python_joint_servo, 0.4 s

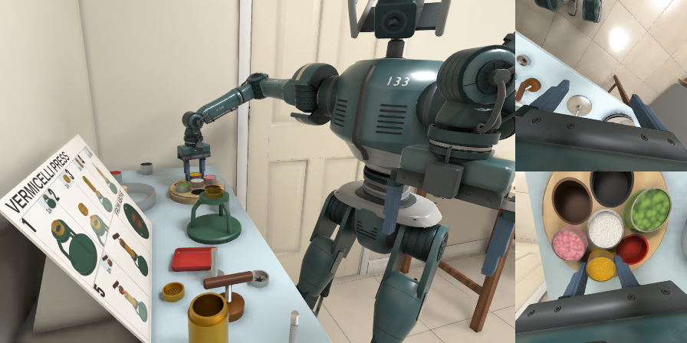R joints 80 107 -104 101 -91 67 -92, 250 -577 45, 0 1 -100, 100 -7 0, 47. L joints -36 129 35 119 115 -69 48, 386 262 216, 0 0 -100, 0 100 0, 110. Torso joints 411. Base. Camera 798 358 417, -65 -70 -31, -74 67 4
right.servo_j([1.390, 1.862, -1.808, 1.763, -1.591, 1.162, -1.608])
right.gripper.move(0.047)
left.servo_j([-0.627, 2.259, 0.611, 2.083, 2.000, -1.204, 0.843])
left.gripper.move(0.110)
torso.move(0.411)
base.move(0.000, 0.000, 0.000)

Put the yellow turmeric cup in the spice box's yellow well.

right.servo_j([1.386, 1.857, -1.816, 1.759, -1.591, 1.150, -1.607])
right.gripper.move(0.038)
